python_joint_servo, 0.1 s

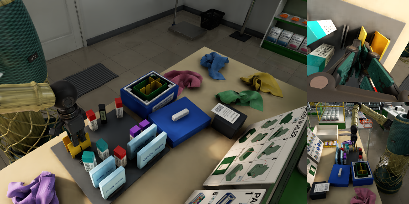R joints 134 57 40 124 -77 -68 -8, 603 -302 97, 1 0 -100, -88 47 0, 2. Torso joints 597. Base. Camera 968 -676 756, -16 70 -69, 96 28 6
arm.servo_j([2.339, 0.996, 0.690, 2.158, -1.344, -1.195, -0.135])
arm.gripper.move(0.002)
torso.move(0.597)
base.move(0.000, 0.000, 0.000)

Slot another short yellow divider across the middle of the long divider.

arm.servo_j([2.342, 0.997, 0.691, 2.157, -1.341, -1.198, -0.136])
arm.gripper.move(0.000)
